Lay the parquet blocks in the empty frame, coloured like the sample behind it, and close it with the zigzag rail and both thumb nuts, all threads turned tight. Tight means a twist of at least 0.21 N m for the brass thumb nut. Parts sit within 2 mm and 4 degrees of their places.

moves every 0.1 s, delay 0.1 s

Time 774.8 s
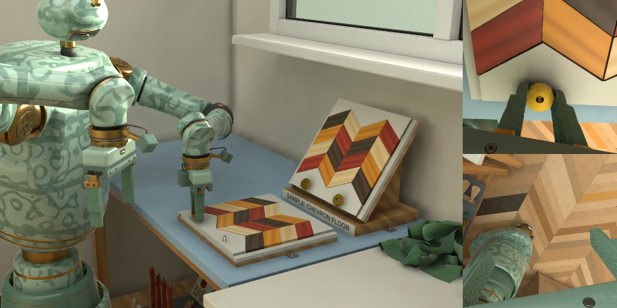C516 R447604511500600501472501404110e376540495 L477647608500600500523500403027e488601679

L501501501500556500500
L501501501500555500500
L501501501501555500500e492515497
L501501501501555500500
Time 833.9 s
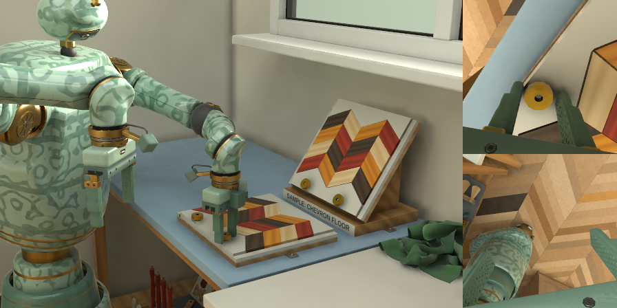C516 R447604511500600501472501404110e377540495 L495648578500600501551500586038e483593649

L500499500500446500500
L500500500500446500500
L499499500500449500481
L499499501500469500500
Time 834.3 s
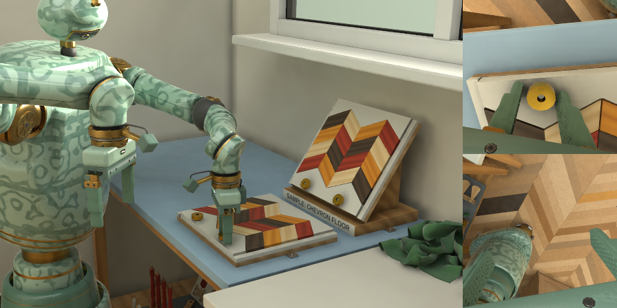C516 R447604511500600501472501404110e377540495 L495648578500600501470499595038e484589649

L500499501500490500500
hold
hold
hold
L500500499500523500500
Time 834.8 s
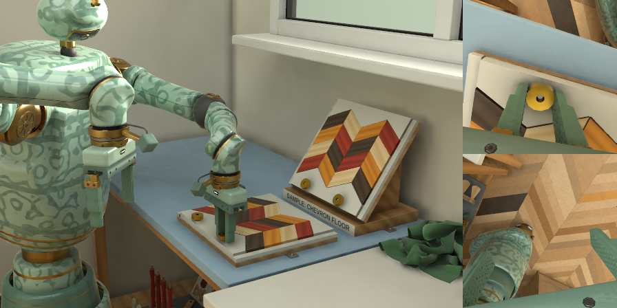C516 R447604511500600501472501404110e377540495 L495648578499600501445499583028e485588649

L500500499499547500500
L500500500499555500500
L500500500500555500500e497512500
L500500500500555500500
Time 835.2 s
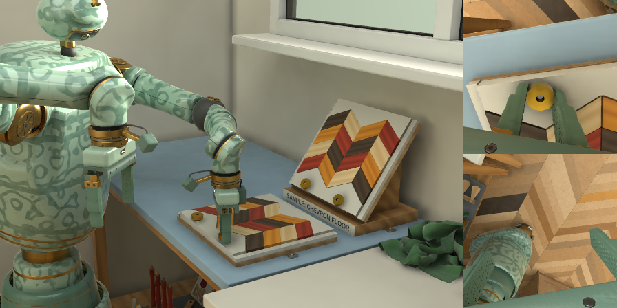C516 R447604511500600501472501404110e377540495 L495648578500600501497499600028e484590649

L500500500500555500500
L500500501500555500500
L500500501500554500500
L500500501500554501500
